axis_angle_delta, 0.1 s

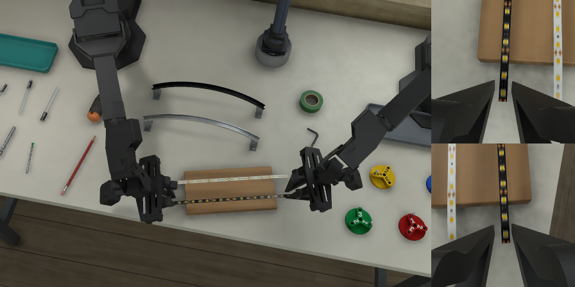R 507 -183 33, -12 40 -91, 96 27 -1, 16. L 433 96 33, 13 -41 -90, -97 -26 -2, 15. Camera 891 -58 1098, -46 -4 -89, -18 98 5

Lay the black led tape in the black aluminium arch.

right position: 0.1 0.0 -0.2; rotation: 0.38 -0.50 0.78 0.3; gripper: 1.6
left position: 0.0 0.1 -0.4; rotation: -0.13 0.79 0.60 0.2; gripper: 1.6
